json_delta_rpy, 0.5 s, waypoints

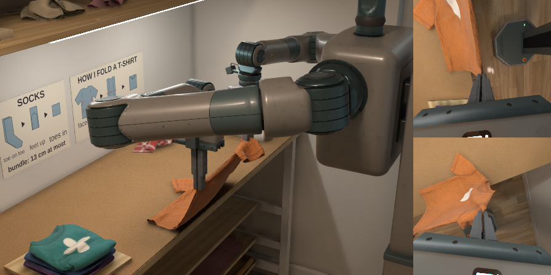R 453 -216 210, 0 0 -100, -47 -88 0, 4. L 454 81 170, 0 0 -100, -100 0 0, 3. Base. Camera -289 1323 892, 46 -80 -37, -87 -50 -1

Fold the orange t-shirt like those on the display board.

{"right": {"position": {"x": -6.5, "y": 0.3, "z": 38.2}, "rotation": {"roll": 0.0, "pitch": 0.1, "yaw": 0.0}, "grip": 0.05}, "left": {"position": {"x": -6.5, "y": 0.1, "z": 38.2}, "grip": 0.04}, "base": {"forward": 0.1, "left": 0.0, "turn_left": 0.0}}
